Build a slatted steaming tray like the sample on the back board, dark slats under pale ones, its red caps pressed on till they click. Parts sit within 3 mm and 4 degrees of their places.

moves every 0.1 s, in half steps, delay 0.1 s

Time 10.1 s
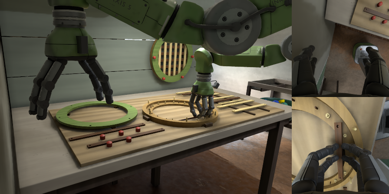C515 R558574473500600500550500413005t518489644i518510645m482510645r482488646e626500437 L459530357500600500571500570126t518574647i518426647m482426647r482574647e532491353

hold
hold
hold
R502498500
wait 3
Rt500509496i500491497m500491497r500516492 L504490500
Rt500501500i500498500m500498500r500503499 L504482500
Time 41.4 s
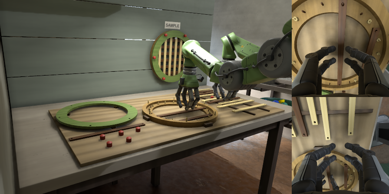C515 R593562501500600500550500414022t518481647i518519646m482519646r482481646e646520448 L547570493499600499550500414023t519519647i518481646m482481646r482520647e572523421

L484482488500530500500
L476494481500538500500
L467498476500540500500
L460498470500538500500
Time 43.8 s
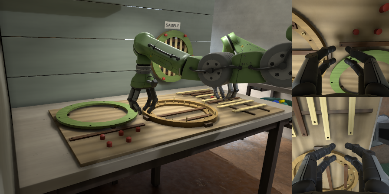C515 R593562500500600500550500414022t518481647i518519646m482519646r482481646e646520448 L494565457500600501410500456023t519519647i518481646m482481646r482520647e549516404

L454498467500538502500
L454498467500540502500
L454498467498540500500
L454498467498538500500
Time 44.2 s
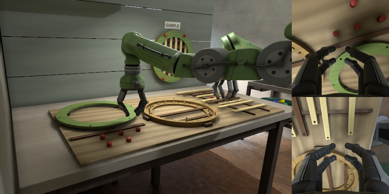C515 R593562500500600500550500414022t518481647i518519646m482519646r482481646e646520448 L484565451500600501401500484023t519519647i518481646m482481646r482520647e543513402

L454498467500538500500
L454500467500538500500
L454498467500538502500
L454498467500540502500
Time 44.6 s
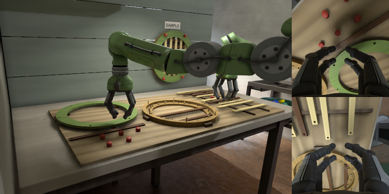C515 R593562500500600500550500414022t518481647i518519646m482519646r482481646e646520448 L474566444501600500401501512023t519519647i518481646m482481646r482520647e537508400

L454496467500540502500
Re498502502 L454496467500538500500e465456492
L454498467500538500500e465462492
Re498494502 L454498469500538502500e463476492
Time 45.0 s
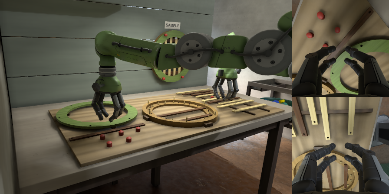C515 R593562500500600500550500414022t518481647i518519646m482519646r482481646e646520448 L463565437501600500408501540023t519519647i518481646m482481646r482520647e530502398

L456500467500538502500e465480492
L456494469500538502500
L460498470500538500500
L467496476500538500500
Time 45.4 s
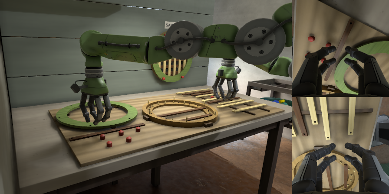C515 R593562500500600500550500414022t518481647i518519646m482519646r482481646e646520448 L453566430501600500424501565023t519519647i518481646m482481646r482520647e522496396

L476496481500540502500
L486504488500534502500
L493518493500522502500
L500526496500512502500
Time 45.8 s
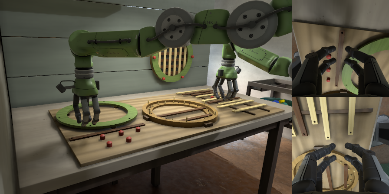C515 R593562500500600500550500414022t518481647i518519646m482519646r482481646e646520448 L447566426501600500444501583023t519519647i518481646m482481646r482520647e517489396

L506528497
L508518499e500502500
L508506499e498496502
L506498499e498496502
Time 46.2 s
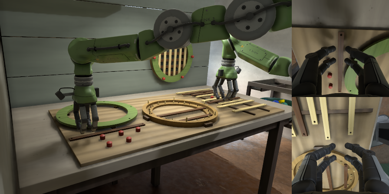C515 R593562500500600500550500414022t518481647i518519646m482519646r482481646e646520448 L447572426500600500449500586023t519519647i518481646m482481646r482520647e516490396

hold
hold
hold
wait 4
L508510499
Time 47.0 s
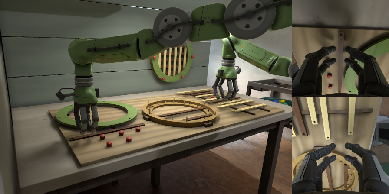C515 R593562500500600500550500414022t518481647i518519646m482519646r482481646e646520448 L447572426500600500449500586023t519519647i518481646m482481646r482520647e516489396

L508522499e508530499
L510522499e508524499
L508514499e504508498
L506502499e502496498
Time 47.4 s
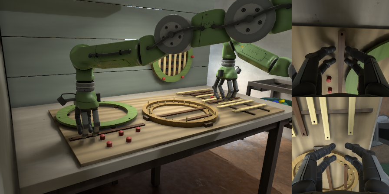C515 R593562500500600500550500414022t518481647i518519646m482519646r482481646e646520448 L447576426500600500449500586023t519519647i518481646m482481646r482520647e516493396

hold
hold
hold
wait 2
L506500501
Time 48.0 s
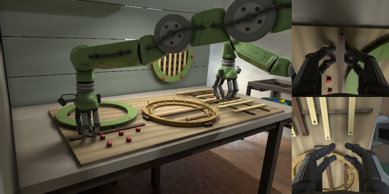C515 R593562500500600500550500414022t518481647i518519646m482519646r482481646e646520448 L448577426500600500449500586023t519519647i518481646m482481646r482520647e516493396

L509502505e508514501
Le508516501
L508500499
hold
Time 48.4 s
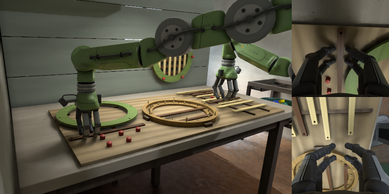C515 R593562500500600500550500414022t518481647i518519646m482519646r482481646e646520448 L448577427500600500449500586023t519519647i518481646m482481646r482519646e517495396

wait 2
Lt500497500i500502500m500502500r500498500
Lt500495500i500504500m500504500r500496500
Li500504500m500504500
Lt500495500i500504500m500504500r500496500
Lt500495500i500504500m500504500r500496500
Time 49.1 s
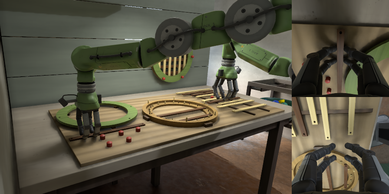C515 R593562500500600500550500414022t518481647i518519646m482519646r482481646e646520448 L448577427500600500449500586015t519515647i518484646m482484646r482516646e517495396

L506500497t500500499i500500501m500502500r500496500
Lt500498500i500501500r500499500
Lt500493497i500509496m500509496r500492496
Lr500492497
Lm500508497
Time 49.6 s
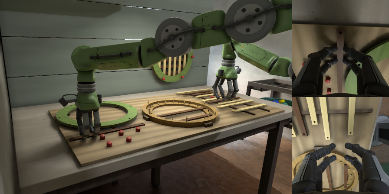C515 R593562500500600500550500414022t518481647i518519646m482519646r482481646e646520448 L448577427500600500449500586011t519513647i518485646m482486646r482514646e517495396

L506498497i500507498
L506488497
L506470499t500498500i500506498m500506498r500494498e517538494
L513446505t500497499i500507497m500507497r500493497e522552495
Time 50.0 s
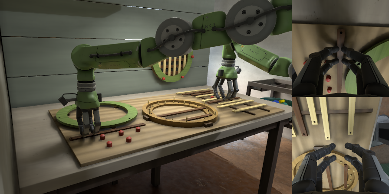C515 R593562500500600500550500414022t518481647i518519646m482519646r482481646e646520448 L448576427500600500449500586003t519509645i518489645m482489645r482511645e517495396

L526436513t500496498i500508497m500508497r500491496
L546444533t500495497i500509496m500506498r500494497
L567462553t500493497i500510496m500506498r500493497
L578482563500500500500i500511495m500507497r500492497
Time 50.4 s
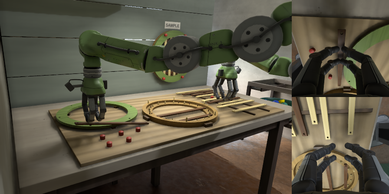C515 R593562500500600500550500414022t518481647i518519646m482519646r482481646e646520448 L455565432500600500449500586003t519509645i518490645m482494643r482507643e523506396

L585492571t500491496i500512494m500508496r500491496
L589498572i500514493m500509495r500490495
L589498574t500490495i500515493m500511495r500489495
L589498572t500490496i500514494m500513494r500486494
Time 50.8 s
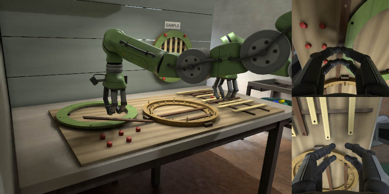C515 R593562500500600500550500414022t518481647i518519646m482519646r482481646e646520448 L471563447499600500448499586000t519506644i518495643m482495643r482506643e533513402

L587498570t500490495i500514494m500514493r500485493
L571500556t500501503i500497504m500498504r500502503
L535498526t500500502i500498503r500501503
Li500500502m500500502r500500502
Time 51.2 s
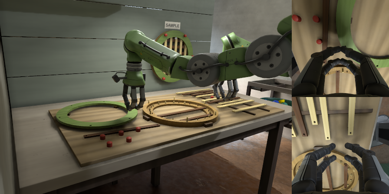C515 R593562501500600500550500414022t518481647i518519646m482519646r482481646e646520448 L487563460499600500449500586000t519507646i518493645m482493645r482507645e542517408

Lt500497500i500503500m500503500r500496500
L502498498500500500500t500495498i500506498m500507497r500493497
Lt500498498i500503498m500504497r500497497
Lt500506499i500495499m500496499r500505499
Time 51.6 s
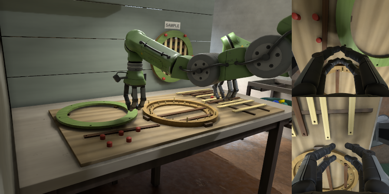C515 R593562500500600500550500414022t518481647i518519646m482519646r482481646e646520448 L487563460499600500449500586000t519506646i518493646m482494647r482506646e543517408

Lt500512500i500488500m500488500r500512500
Lt500512501i500487501m500487501r500513501
hold
hold
